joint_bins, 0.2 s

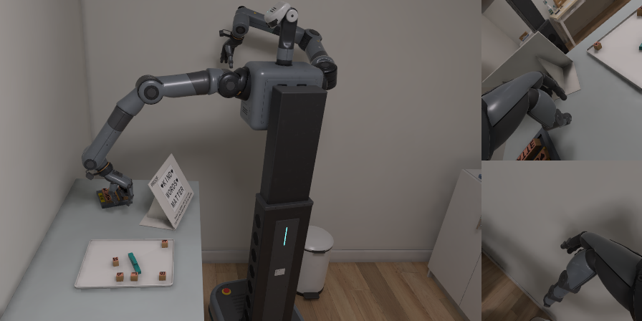R joints 103 38 -63 93 -107 95 -106, 498 86 551, 0 0 -100, 100 0 0, 96, tips 17 -13 122, 29 106 123, 6 107 125, -18 107 121. L joints -4 92 -88 57 -6 71 -9, 71 624 84, 0 -1 -100, 19 98 -1, 16, tips 17 -24 123, 26 -69 125, 6 -43 75, -13 -40 66. Torso joints 845. Base. Camera -1386 692 959, 85 -32 -42, -32 -94 8

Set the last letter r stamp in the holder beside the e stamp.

128 128 128 128 128 128 128 255 128 128 128 128 128 128 128 128 128 128 128 128 113 132 126 133 114 117 85 43 128 128 128 128 128 128 128 128 128 128 128 128 128 128 128 128
